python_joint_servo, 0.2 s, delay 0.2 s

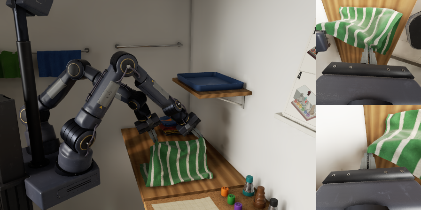R joints -4 32 -30 98 -49 5 146, 597 -413 191, 63 -26 -73, -62 40 -67, 2. L joints -62 65 -3 66 -31 53 -45, 415 -286 192, 39 -10 -92, -78 50 -38, 2. Torso joints 586. Base. Camera -507 -1202 729, 69 67 -27, 69 -72 -1
right.servo_j([-0.075, 0.558, -0.518, 1.711, -0.857, 0.082, 2.543])
right.gripper.move(0.002)
left.servo_j([-1.081, 1.138, -0.046, 1.158, -0.540, 0.926, -0.783])
left.gripper.move(0.002)
torso.move(0.586)
base.move(0.000, 0.000, 0.000)

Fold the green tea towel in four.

right.servo_j([-0.094, 0.668, -0.459, 1.611, -0.787, 0.224, 2.555])
right.gripper.move(0.000)
left.servo_j([-0.962, 1.131, -0.007, 1.212, -0.517, 0.871, -0.880])
left.gripper.move(0.001)
